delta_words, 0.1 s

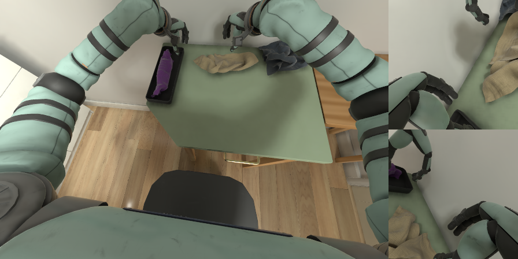R 108 323 431, -8 98 19, -34 -21 92, 39, tips 12 13 104, 18 65 105, 3 65 105. L -62 352 456, 5 100 8, -47 10 -88, 44, tips 13 -12 105, 18 -68 105, 3 -69 105. Base. Camera 1202, -4 94 33, 100 4 0

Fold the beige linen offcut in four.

R right 0 open 1t500500500i500500500m500500500 L right 30 down 11 away 8 tipnear 2 ccw 5 tipleft 1 close 3t500501500i500502500m500502500 B500500500
